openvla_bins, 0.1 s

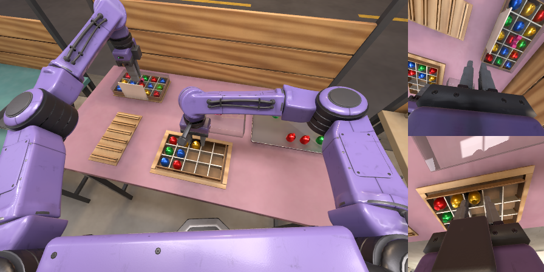R -28 17 643, 0 53 85, 98 18 -12, 40. L -264 -234 652, 0 53 85, 4 -85 53, 17. Base. Head -2 58. Camera 1461, 0 -53 -85

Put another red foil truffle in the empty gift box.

147 124 124 128 128 128 113 128 128 128 128 128 128 46 128 128 128 128 128
